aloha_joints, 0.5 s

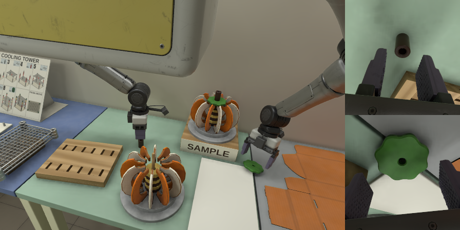R joints 56 43 -117 69 97 -42 -125, 403 -364 58, -20 12 -97, -54 -84 1, 89. L joints 53 23 -111 85 52 -56 10, 385 101 75, 0 0 -100, -94 -33 0, 41. Torso joints 671. Base. Camera -245 -170 577, 84 19 -52, 25 -97 6
[0.921, 0.400, -1.939, 1.478, 0.915, -0.981, 0.170, 0.44, 0.977, 0.758, -2.038, 1.196, 1.700, -0.733, -2.175, 0.94, 0.671, 0.000, 0.000, 0.000]

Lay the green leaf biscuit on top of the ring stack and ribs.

[0.921, 0.399, -1.939, 1.478, 0.914, -0.982, 0.172, 0.44, 0.905, 0.707, -2.003, 1.081, 1.724, -0.704, -2.239, 0.94, 0.671, 0.000, 0.000, 0.000]
